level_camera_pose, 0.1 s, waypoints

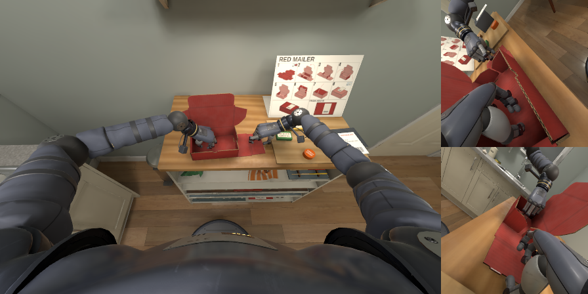R 185 610 415, -25 97 -2, -96 -26 -8, 33, tips 16 14 108, 16 80 109, 6 43 74, -10 40 66, -21 39 60. L -73 598 394, -12 98 17, -99 -11 -9, 23, tips 15 -26 125, 23 -60 123, 6 -68 125, -10 -40 66, -22 -39 60. Base. Head 0 57. Camera 1496, 0 84 55, 100 0 0
R546653354475597498404474492033t500500500i500500500m500500500r500500500l500500500 L482649349488598517401489491023t500500500i500500500m500500500r500500500l500500500 B500500500 E500500

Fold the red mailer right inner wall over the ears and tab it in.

R545653354474597497404474492032i499500500 L481653348486598516401488491039t499500500i505467503m500501500l500499500
